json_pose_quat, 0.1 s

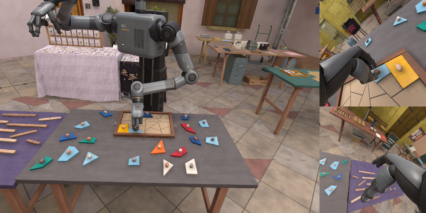R 526 -209 527, 0 0 -100, 100 0 0, 96, tips 17 -13 122, 29 106 123, 6 107 125, -13 40 67. L 376 195 52, 0 0 -100, -78 -62 0, 19, tips 16 -29 124, 25 -64 125, 6 -64 124, -13 -42 57. Base. Camera 1073 706 674, -77 -40 -49, -49 87 6
{"right": {"position": [0.526, -0.209, 0.527], "rotation": [0.000, -0.707, -0.707, 0.000], "gripper": 0.096, "thumb": [0.017, -0.013, 0.122], "index": [0.029, 0.106, 0.123], "middle": [0.006, 0.107, 0.125], "ring": [-0.013, 0.040, 0.067]}, "left": {"position": [0.376, 0.195, 0.052], "rotation": [0.001, -0.900, 0.436, 0.000], "gripper": 0.019, "thumb": [0.016, -0.029, 0.124], "index": [0.025, -0.064, 0.125], "middle": [0.006, -0.064, 0.124], "ring": [-0.013, -0.042, 0.057]}, "base": [0.000, 0.000, 0.000]}

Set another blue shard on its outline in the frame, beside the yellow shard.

{"right": {"position": [0.525, -0.209, 0.527], "ring": [-0.013, 0.040, 0.068]}, "left": {"position": [0.400, 0.211, 0.080], "rotation": [0.001, -0.916, 0.401, 0.000], "gripper": 0.026, "thumb": [0.016, -0.026, 0.123], "index": [0.026, -0.069, 0.125], "middle": [0.006, -0.069, 0.124], "ring": [-0.014, -0.041, 0.062]}}
